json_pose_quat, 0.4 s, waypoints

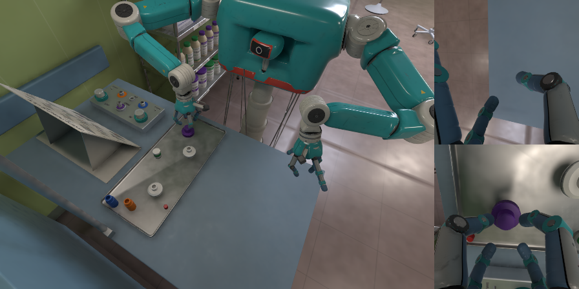R 366 -209 938, 0 1 -100, 74 -67 -1, 46, tips 0 -30 123, 29 0 123, 0 30 123, -29 0 123. L 420 271 993, 27 28 -92, 66 -75 -4, 36, tips 0 25 124, 96 0 108, 0 -24 123, -96 0 108. Base. Camera 848 146 1578, -54 -24 -81, -45 89 3
{"right": {"position": [0.366, -0.209, 0.938], "rotation": [0.004, -0.913, -0.407, -0.001], "gripper": 0.046, "thumb": [0.000, -0.030, 0.123], "index": [0.029, 0.000, 0.123], "middle": [0.000, 0.030, 0.123], "ring": [-0.029, 0.000, 0.123]}, "left": {"position": [0.420, 0.271, 0.993], "rotation": [0.087, -0.918, -0.342, -0.180], "gripper": 0.036, "thumb": [0.000, 0.025, 0.124], "index": [0.096, 0.000, 0.108], "middle": [0.000, -0.024, 0.123], "ring": [-0.096, 0.000, 0.108]}, "base": [0.000, 0.000, 0.000]}

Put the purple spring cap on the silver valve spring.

{"right": {"position": [0.367, -0.208, 0.938], "ring": [-0.030, 0.000, 0.123]}, "left": {"position": [0.418, 0.272, 0.993], "index": [0.096, 0.000, 0.109], "middle": [0.000, -0.025, 0.123]}, "base": [-0.001, 0.001, -0.018]}
